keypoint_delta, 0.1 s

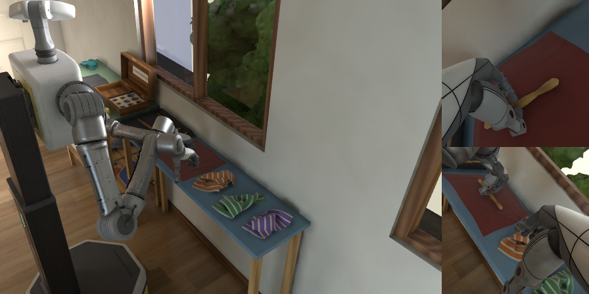R -129 1005 1305, -1 100 0, 45 0 90, 104, tips 9 -10 133, 25 112 135, 6 113 135, -11 113 131. L -142 1120 1573, -1 100 0, -77 -1 -63, 1, tips 18 -39 122, 19 -64 123, 7 -48 70, -11 -46 61. Base. Camera 1137, 1 56 83, 100 -3 0

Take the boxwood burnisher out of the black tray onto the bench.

R500500500500500500500500500t500500500i500500500m500500500r500500500 L501508497504501502497501496t500497498i501504499m500500500r500500500
